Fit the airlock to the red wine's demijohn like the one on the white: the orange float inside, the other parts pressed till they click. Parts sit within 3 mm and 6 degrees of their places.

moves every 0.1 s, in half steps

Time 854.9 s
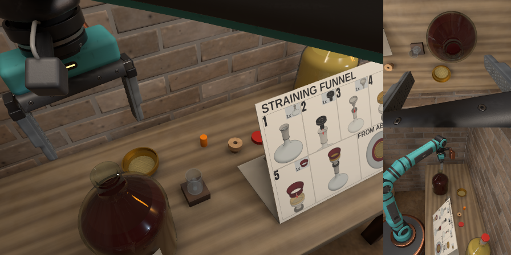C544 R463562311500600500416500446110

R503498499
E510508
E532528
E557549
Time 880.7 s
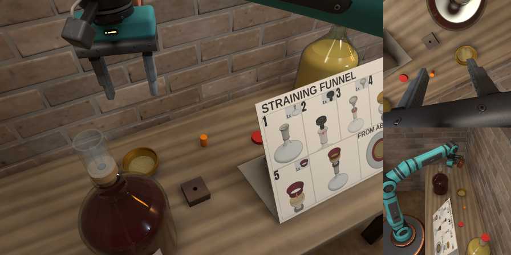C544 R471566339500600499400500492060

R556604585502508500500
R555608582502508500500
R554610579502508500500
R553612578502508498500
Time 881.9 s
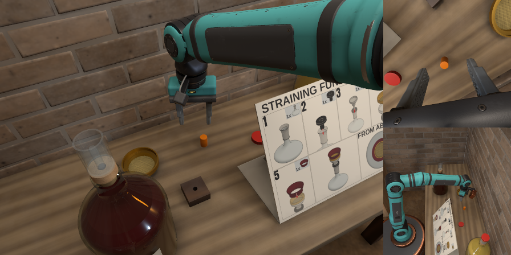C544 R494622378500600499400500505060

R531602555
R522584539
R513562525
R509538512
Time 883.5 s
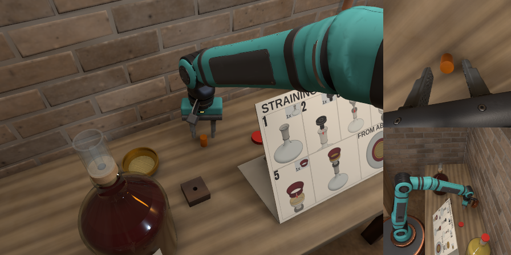C544 R498645387500600500400500506046

R502510498
hold
hold
hold
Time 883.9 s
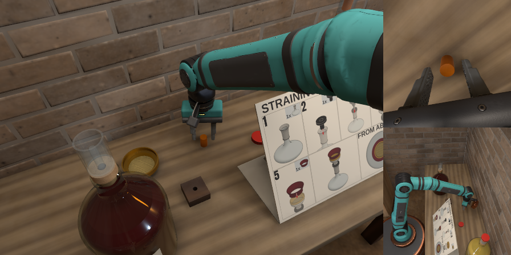C544 R499647387500600500400500506046

R500498498500500500473
hold
hold
hold
R500494500
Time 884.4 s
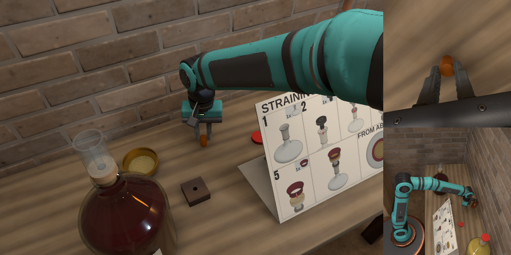C544 R498647387500600500400500506021

R500478498
R500456496502500500500
R495426484
R486402471502502500500
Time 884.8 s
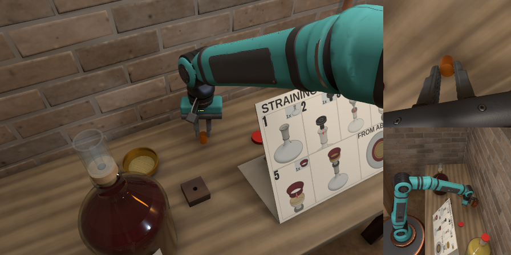C544 R498641386500600500400500506021

R477384455500504500500
R473376443500506500500
R470374436500506500500
R467374432500508500500
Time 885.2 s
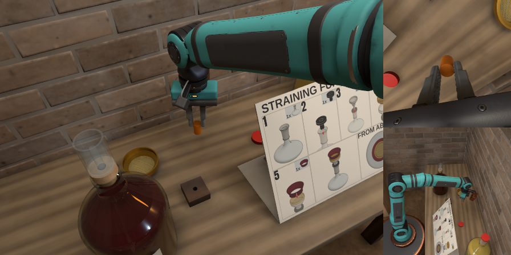C544 R494622378500600501400500508021

R466376431498508500500
R465376429498508500500
R466378429498508500500
R465378428500508500500
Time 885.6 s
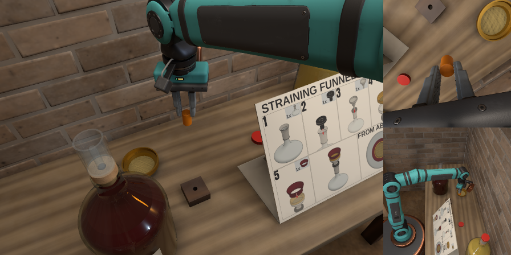C544 R488602367500600500401500513021

R466378426500508500500
R465378426
R466380424500506500500
R464382425498506500500
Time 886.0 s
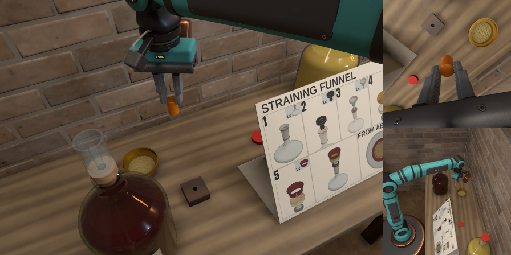C544 R482583355501600501401500517021

R462382421498508502500
R463384419
R462386416500506500500
R460392410
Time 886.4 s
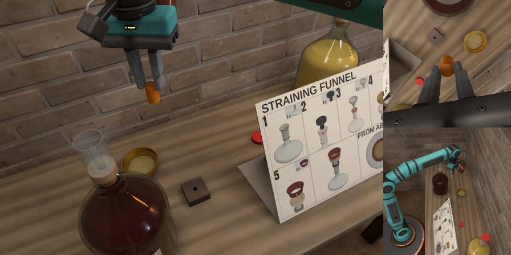C544 R476564343500600501402500520021

R456400405
R452410398
R450426390
R447446387
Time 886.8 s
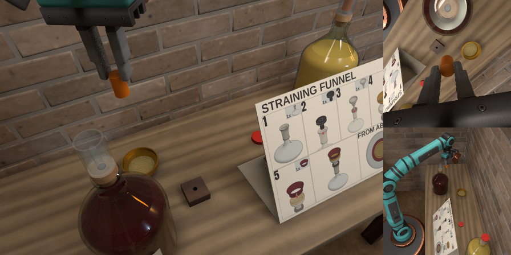C544 R468549327501600501402501521021

R451478396
R458506411
R472528438
R486536464
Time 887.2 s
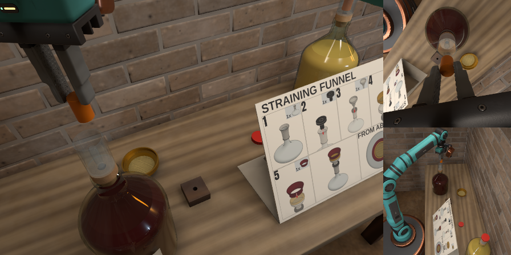C544 R460548311501600501402501521021

R497528484
R501516494498500502500
hold
hold
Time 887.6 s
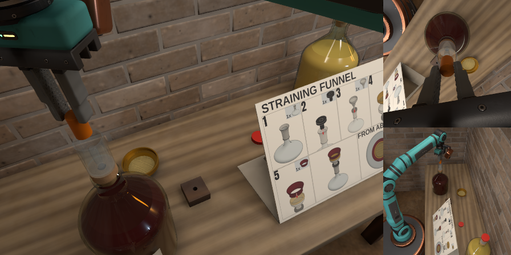C544 R460552309500600500402500521021

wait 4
R504496499
hold
hold
R504496501
R505498503
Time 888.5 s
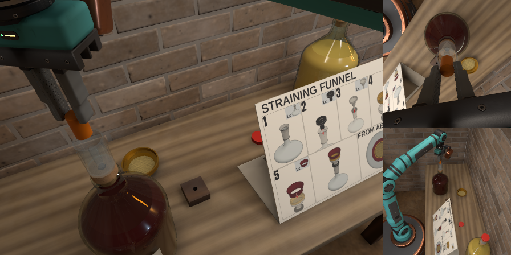C544 R460552310500600500402500521021

R504506501
R504514501
R504522499
R504524499
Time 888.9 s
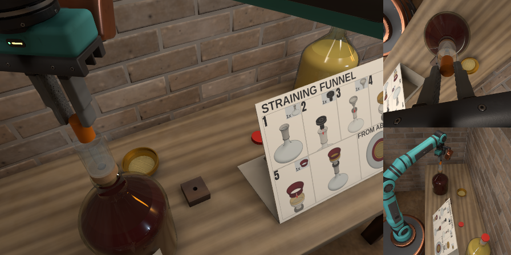C544 R460554310500600500402500521021

R504526499
R504524499
R504524499
R504524499
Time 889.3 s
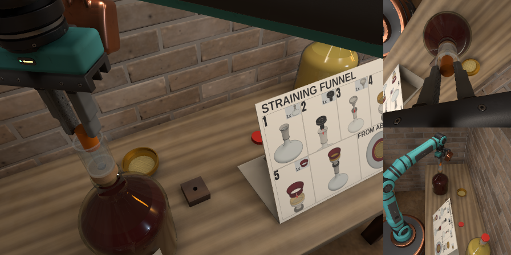C544 R460559310500600500402500521021

R502520500
R502514500
hold
hold
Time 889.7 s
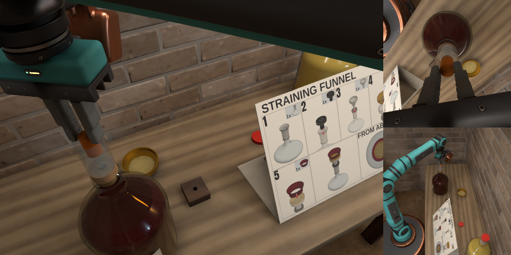C544 R460562310500600500402500521021

hold
hold
R504498499500500500512
hold
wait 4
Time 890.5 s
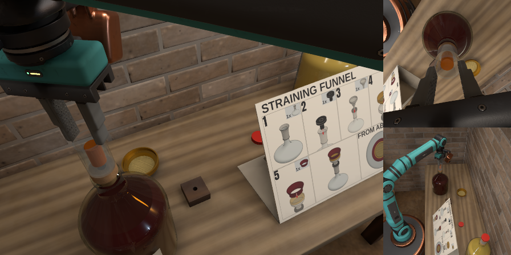C544 R460562310500600500402500521033

hold
hold
hold
hold
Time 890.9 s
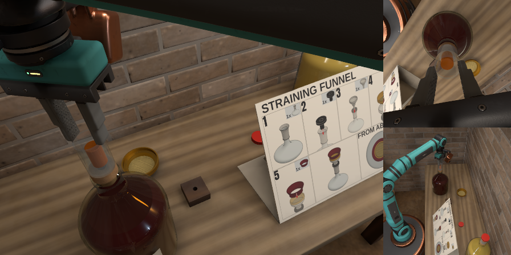C544 R460562310500600500402500521033

hold
R504476501500500500538
R507458505
R521446522
R538450543
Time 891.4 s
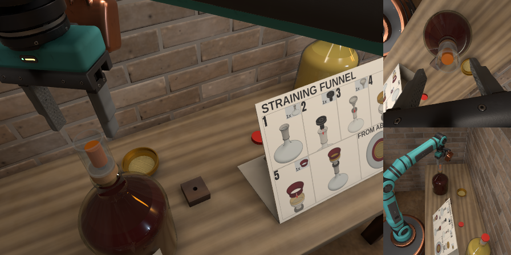C544 R461557311500600500402500521071

R562470570
R579494591
R588522602498500500500
R590542603496498501500
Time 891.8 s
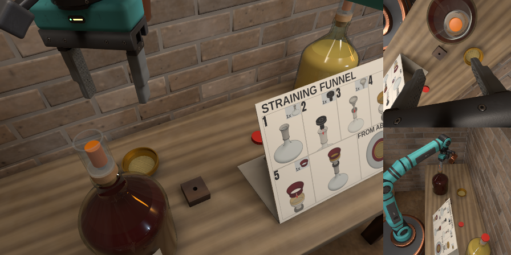C544 R472555324500600499402500521071

R587562600492494502500
R584574595488492503500
R580586590484490503500
R577592583482488501500
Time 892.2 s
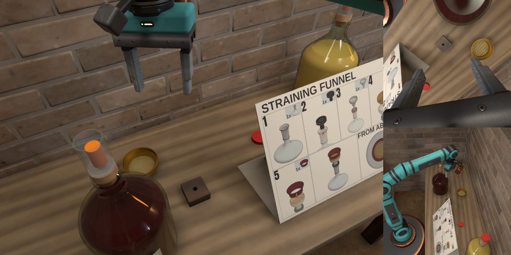C544 R485566340498600493402500518071

R575598578480486502500
R572602573480486501500
R572604569478486503500
R574606566478486503500
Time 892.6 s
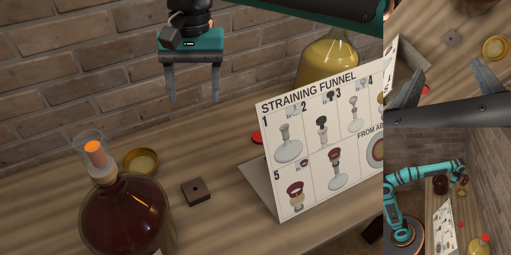C544 R496583352498598481400500510071

R577604565478486502500
R579604566480486500500
R582600565482488499500
R584598565484488499500
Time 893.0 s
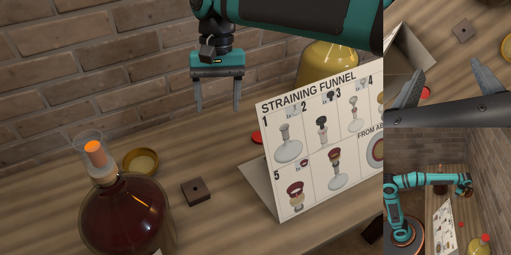C544 R509600363499595469400500502071

R587596566486492500500
R588596568490494500500
R589596567
R589596567
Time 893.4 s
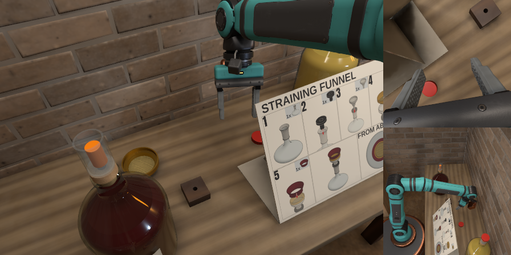C544 R523616375500593462400500498071

R587598564
R583602562
R573602556
R561600545
